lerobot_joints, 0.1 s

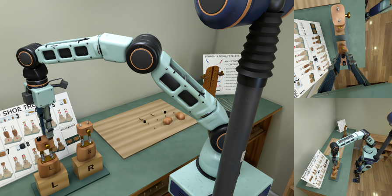R joints -48 42 -6 59 5 79 124, 466 434 291, -1 0 -100, -99 -14 1, 21. Torso joints 437. Base. Camera -308 594 811, 69 -55 -47, -61 -79 3
{"j1.pos": -47.9, "j2.pos": 42.1, "j3.pos": -6.4, "j4.pos": 59.4, "j5.pos": 4.9, "j6.pos": 79.0, "j7.pos": 123.9, "grip.pos": 15, "t1.pos": 437.4, "forward.pos": 0.0, "left.pos": 0.0, "turn_left.pos": 0.0}

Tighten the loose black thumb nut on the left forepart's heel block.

{"j1.pos": -45.0, "j2.pos": 41.9, "j3.pos": -1.0, "j4.pos": 58.6, "j5.pos": 1.4, "j6.pos": 79.7, "j7.pos": 98.8, "grip.pos": 15, "t1.pos": 437.4, "forward.pos": 0.0, "left.pos": 0.0, "turn_left.pos": 0.0}
